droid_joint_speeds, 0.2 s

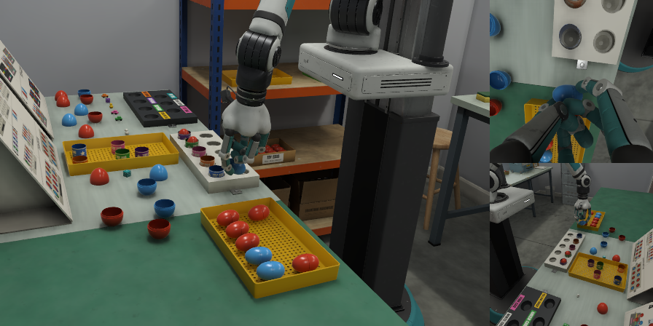R joints -39 36 108 -14 39 -86, 472 287 90, 7 -14 -99, -72 68 -14, 20, tips 0 29 98, 22 -6 148, 5 -12 115, -6 -11 115, -23 -7 149. Torso joints 714. Camera 815 1249 527, -32 -86 -39, -94 33 5

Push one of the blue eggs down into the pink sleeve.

[0.13, -0.18, 0.45, -1.04, -0.16, 0.91, 0.86, 0.000, 0.000, 0.000, 0.000, 0.000, 0.000, 0.000, 0.000, 0.000, 0.000, 0.000, 0.000, 0.000, 0.000, 0.000, 0.000]
